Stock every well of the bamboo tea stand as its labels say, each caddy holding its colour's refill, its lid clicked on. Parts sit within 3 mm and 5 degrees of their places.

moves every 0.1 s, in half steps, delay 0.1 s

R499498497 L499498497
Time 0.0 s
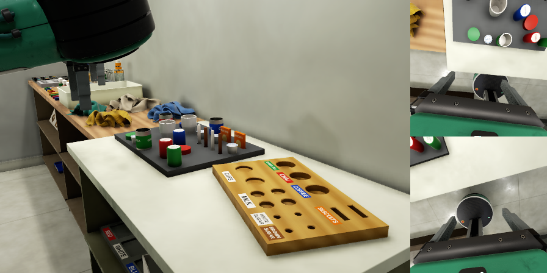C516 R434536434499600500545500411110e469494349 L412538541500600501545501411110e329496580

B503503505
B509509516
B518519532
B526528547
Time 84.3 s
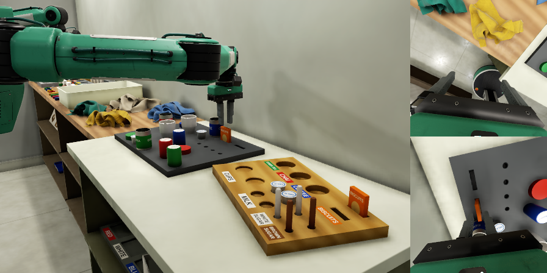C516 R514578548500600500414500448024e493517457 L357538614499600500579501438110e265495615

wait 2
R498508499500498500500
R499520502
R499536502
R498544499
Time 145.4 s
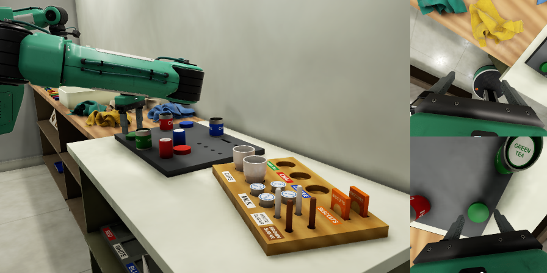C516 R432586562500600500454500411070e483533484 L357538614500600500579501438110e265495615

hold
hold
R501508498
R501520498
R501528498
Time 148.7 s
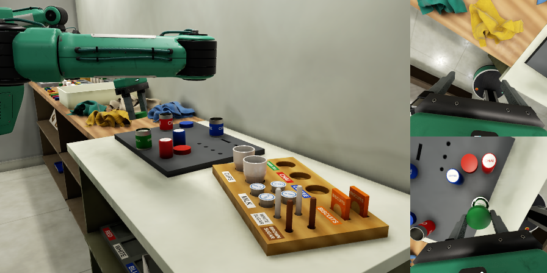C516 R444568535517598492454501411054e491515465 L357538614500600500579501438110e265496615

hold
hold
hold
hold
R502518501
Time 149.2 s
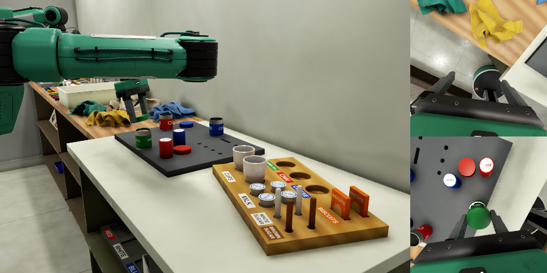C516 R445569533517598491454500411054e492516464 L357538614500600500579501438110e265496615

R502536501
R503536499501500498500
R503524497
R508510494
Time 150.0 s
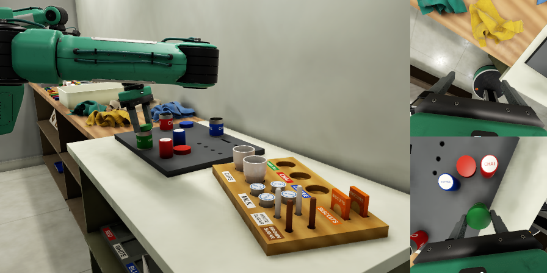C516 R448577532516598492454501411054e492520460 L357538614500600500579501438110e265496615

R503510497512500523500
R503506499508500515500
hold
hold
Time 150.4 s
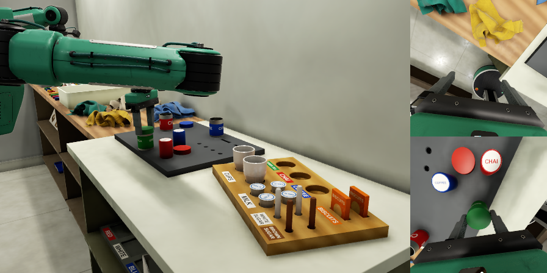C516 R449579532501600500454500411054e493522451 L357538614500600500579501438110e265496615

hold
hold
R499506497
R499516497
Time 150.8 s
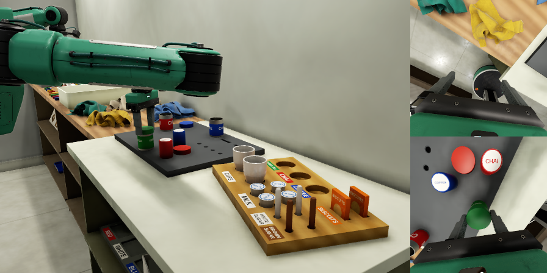C516 R449579532501600500453500411054e493522450 L357538614500600500579501438110e265496615

R499518497
R499524497
R499526497
R499526497
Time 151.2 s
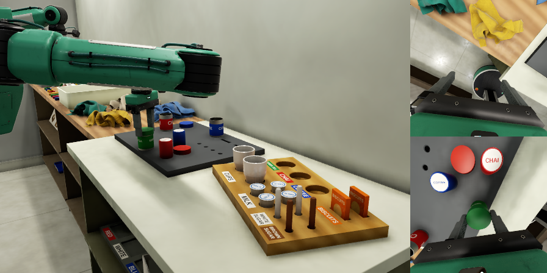C516 R449580532501600500453501411055e493523450 L356538614500600501579501438110e265496615

hold
R501514498
R499500497
R499484497
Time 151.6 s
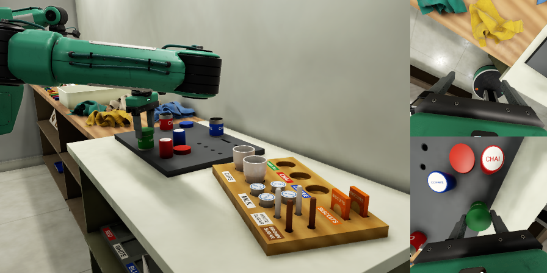C516 R448581532501600500454500411054e493524451 L357538614500600500579501438110e266496615

R499466497
R499456496e501478503
R499470497e501484503
Re501490503
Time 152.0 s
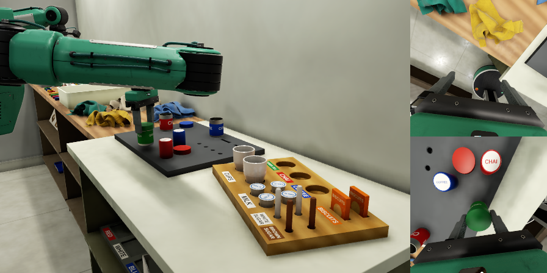C516 R448576532501600500454500411054e493521451 L357538614499600500579501438110e265495615

hold
hold
hold
hold
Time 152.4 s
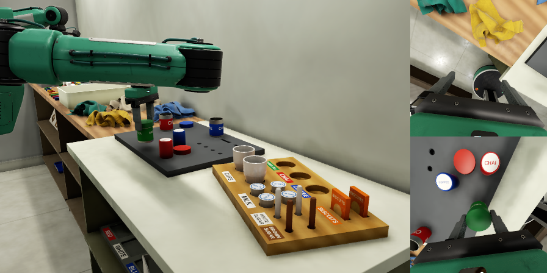C516 R449575532501600500453500411054e493520451 L357538614499600500579501438110e265496615

R504484495
R513472492
R538462480
R563460467
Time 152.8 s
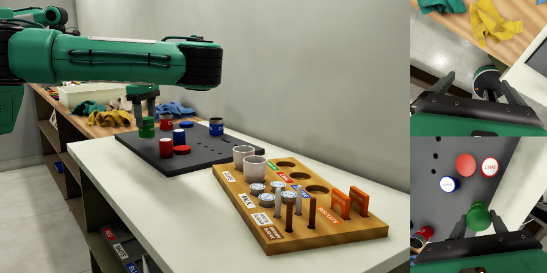C516 R451571531501600500454500411054e494518449 L357538614500600500579501438110e265495615

R583468457
R592478454
R599488454
R599492454
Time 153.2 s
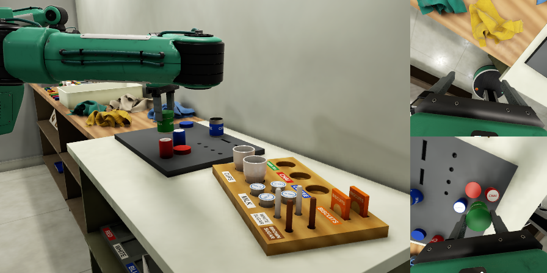C516 R469565522501600500454500411054e494515435 L357538614500600500579501438110e265496615

R599496454
R599498454e490492446
R597498451e490488453
R597498451
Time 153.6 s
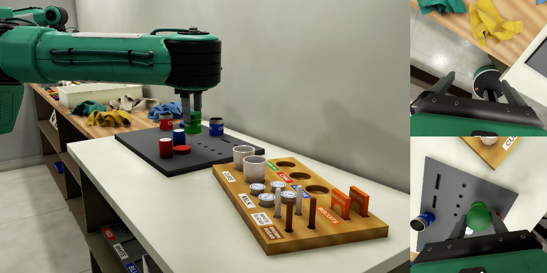C516 R490565513501600500454500411054e492514421 L357538614500600500579501438110e265495615

R597498453
R598496456
R599498454
R597498453
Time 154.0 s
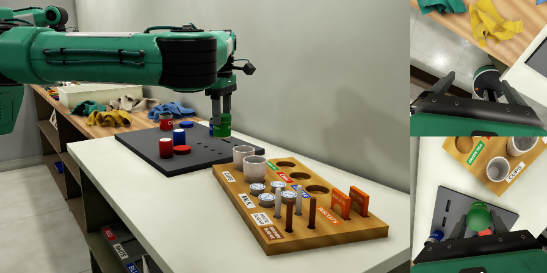C516 R512565503501600500453500411054e489513413 L357538614499600500579501438110e265496615

R597498453
R596500455
R596506455
R594514456
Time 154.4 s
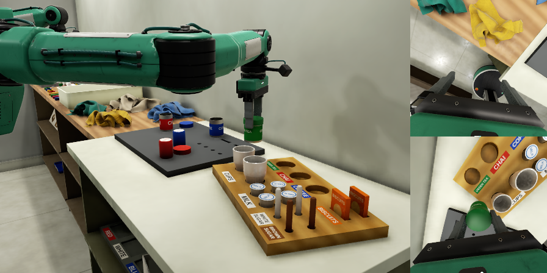C516 R533566493501600500453500411054e489513410 L357538614499600501579501438110e265496615

R586526460e508502521
R574538467e507504523
R547538479
R518532491
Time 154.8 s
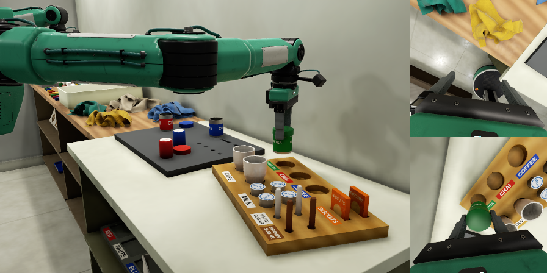C516 R550572485501600500453500412054e490514413 L357538614499600501579501438110e265496615

R503516497
R498502499
hold
hold
hold
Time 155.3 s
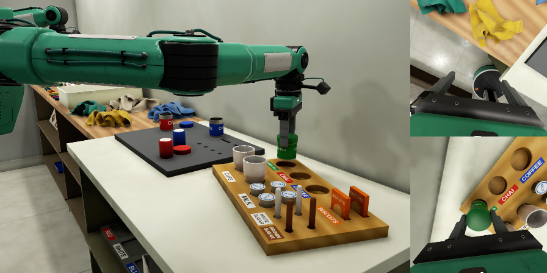C516 R552576484501600500453500411054e490515414 L357538614499600501579501438110e265496615

hold
R496496501
R495496503
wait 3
R498508499501500503500
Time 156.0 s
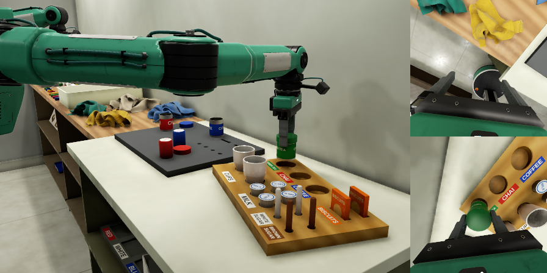C516 R552576485501600500453500411054e490515414 L357538614499600501579501438110e265496615

R499520497503500505500
R499524497503500505500
R498520499
R498520499
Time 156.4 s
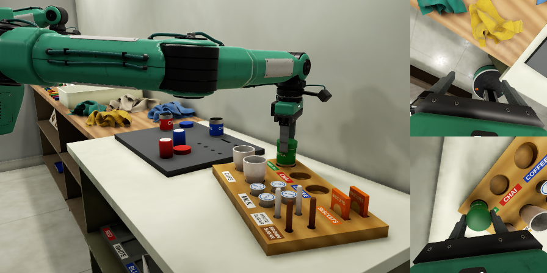C516 R552580485498600501453500411054e490516415 L357538614499600501579501438110e265496615

R496520499
R498514499
hold
hold
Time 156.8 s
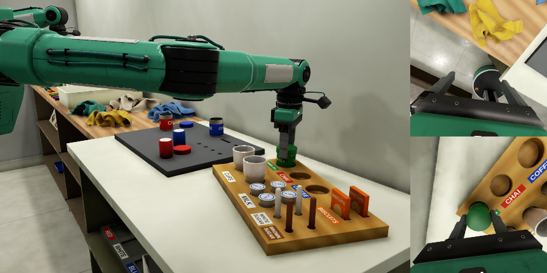C516 R552584484498600501453500412054e490518415 L357538614499600501579501438110e265496615

hold
R498500499501500498510
hold
hold
hold
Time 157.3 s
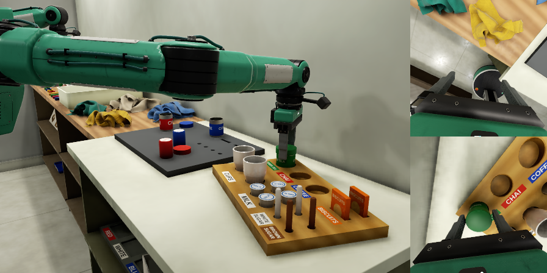C516 R552584484499600501453500412064e490518415 L357538614499600500579501438110e265496615

R498488499
R496474499
R487456502
R470438507
R445436514
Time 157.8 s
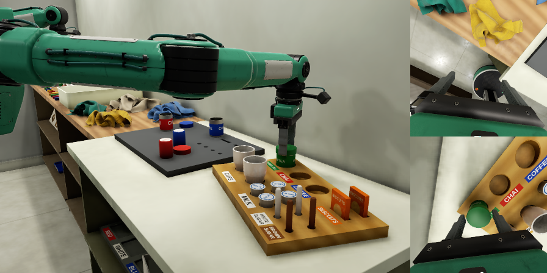C516 R551580485499600501453501412064e490517414 L357538614499600501579501438110e265496615

R415450523
R397468528
R392482531
R390490530499500502491
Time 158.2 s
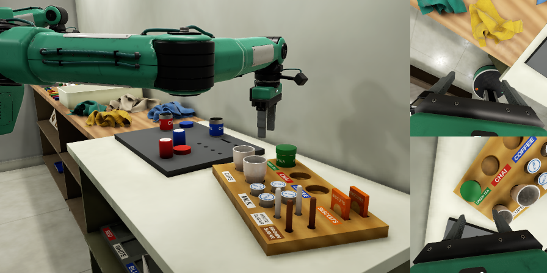C516 R535569489500600501453501412064e488514408 L357538614499600501579501438110e265496615

R389496532e499492496
R389498532500500500500
R389500532
R389502532
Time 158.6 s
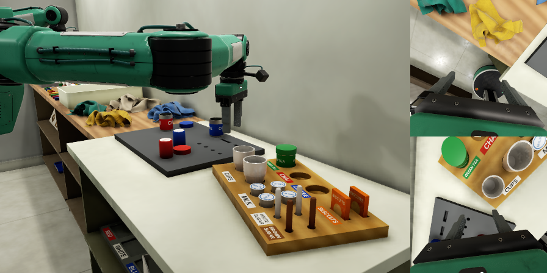C516 R513568496500600501453501412064e487513406 L357538614499600500579501438110e265495615

R389500532
R389502532
R389506532498498499500
R394512531
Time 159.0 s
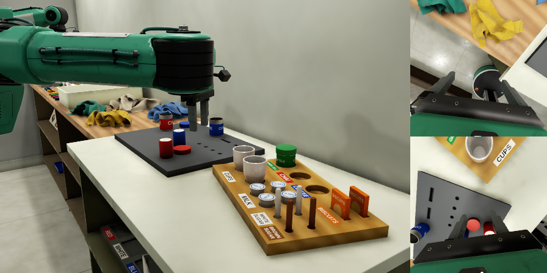C516 R489569503500600501453501412055e488514409 L357538614499600500579501438110e265495615

R400520529500500500500
R422528521e511510539
R454530513e507508525
R480522504e503504516
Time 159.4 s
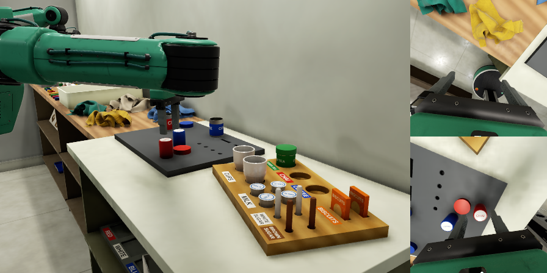C516 R469573509501600500454501411055e491516418 L357538614499600500579501438110e265495615

R492510499
hold
hold
hold
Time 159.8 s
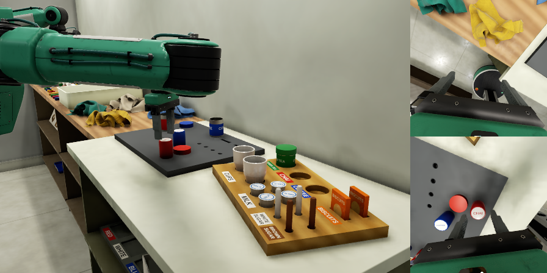C516 R467576509500600500454500411055e491517419 L357538614499600500579501438110e265495615

hold
hold
R501500498
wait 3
R500504500
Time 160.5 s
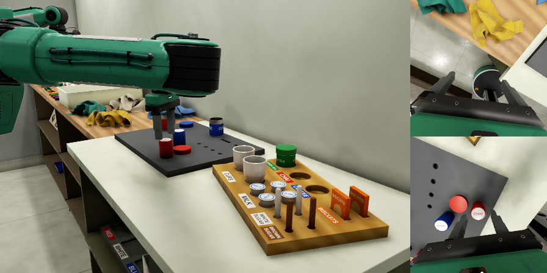C516 R467576509500600500454500411055e491517419 L357538614499600500579501438110e265495615

R500512500
R500520500
R498524499
R498518499
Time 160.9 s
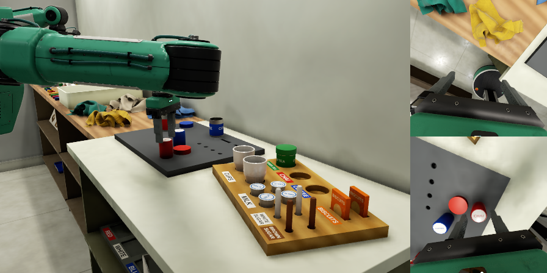C516 R467579510500600500454500411055e491518419 L357538614499600500579501438110e265495615

hold
R499500497
R499498497500500500482
hold
